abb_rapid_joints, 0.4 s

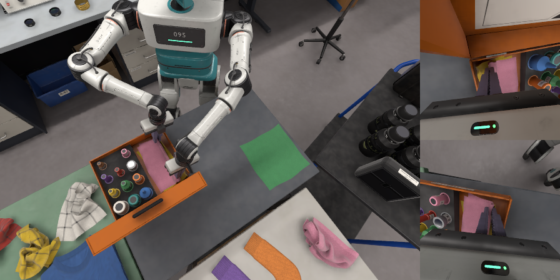R joints 93 19 -101 94 -98 87 -142, 481 -90 893, 13 -17 -98, -59 78 -21, 10. L joints 95 3 -115 44 -64 64 -107, 642 32 893, 14 -19 -97, 59 -78 23, 2. Torso joints 364. Base. Camera 863 147 1849, -39 1 -92, -8 100 5
T_ROB_R: MoveAbsJ [92.9,19.4,-101.2,94.0,-97.6,86.9,-141.7], vmax, fine, tool0;
T_ROB_R: g_MoveTo 9.7;
T_ROB_L: MoveAbsJ [95.0,3.3,-115.5,43.9,-63.8,63.7,-107.5], vmax, fine, tool0;
T_ROB_L: g_MoveTo 2.3;
Set_torso [364.3];
Set_base [0.0,0.0,0.0];

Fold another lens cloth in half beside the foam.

T_ROB_R: MoveAbsJ [92.6,19.7,-100.5,93.5,-96.3,86.5,-142.6], vmax, fine, tool0;
T_ROB_R: g_MoveTo 27.7;
T_ROB_L: MoveAbsJ [94.9,1.7,-115.7,41.2,-63.5,66.6,-108.3], vmax, fine, tool0;
T_ROB_L: g_MoveTo 20.3;
